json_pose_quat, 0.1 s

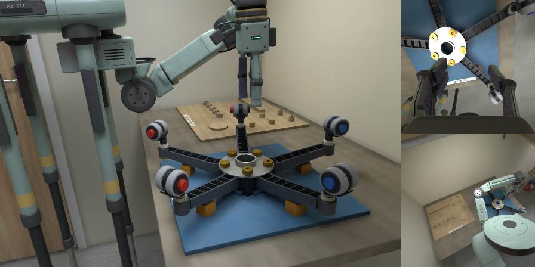R 453 -395 268, 1 -2 -100, -21 -98 1, 72. Base. Camera 197 -978 419, 21 91 -35, 97 -25 -6
{"arm": {"position": [0.453, -0.395, 0.268], "rotation": [0.007, 0.994, -0.107, 0.006], "gripper": 0.072}, "base": [0.000, 0.000, 0.000]}

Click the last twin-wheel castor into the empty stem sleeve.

{"arm": {"position": [0.422, -0.339, 0.282], "rotation": [0.002, 0.982, -0.189, -0.002]}}
